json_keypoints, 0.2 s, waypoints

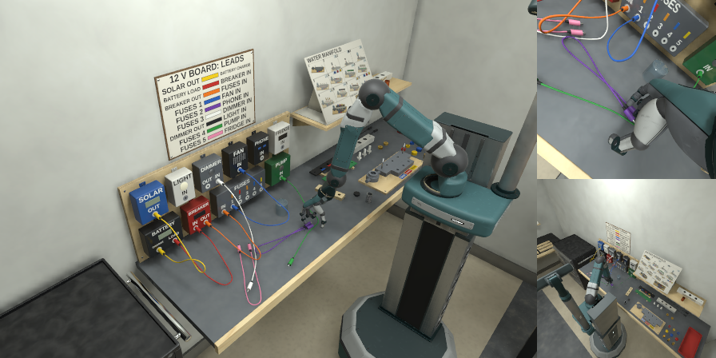R 272 -377 890, 15 29 -95, 7 -96 -28, 44, tips 15 7 120, 15 87 121, 6 43 74. Base. Camera 1275 307 1951, -60 -56 -57, -68 73 0
{"arm": {"points": [253.7, -411.4, 1003.7, 269.7, -346.5, 899.2, 274.4, -407.4, 881.4], "thumb": [15.3, 6.7, 120.4], "index": [14.9, 87.2, 120.7], "middle": [6.4, 43.5, 74.3]}, "base": [0.0, 0.0, 0.000]}

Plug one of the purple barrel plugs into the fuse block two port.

{"arm": {"points": [251.9, -412.1, 1003.6, 267.9, -347.0, 899.0, 272.6, -408.3, 881.2], "thumb": [15.4, 6.7, 120.2], "index": [14.8, 87.2, 120.8], "middle": [6.4, 44.0, 74.3]}, "base": [-0.1, 0.0, 0.000]}
